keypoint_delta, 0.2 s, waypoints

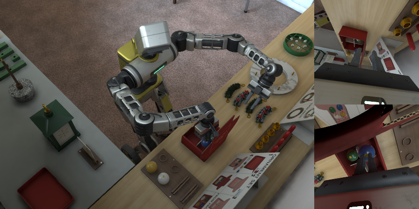R 239 1309 647, 12 98 -17, -82 0 -57, 10. L 455 1231 794, -41 82 -40, 71 0 -71, 30. Base. Camera 2299, -1 84 54, 100 1 0

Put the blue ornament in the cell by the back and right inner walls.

R500506500496500497503500502 L500500500 B500500500
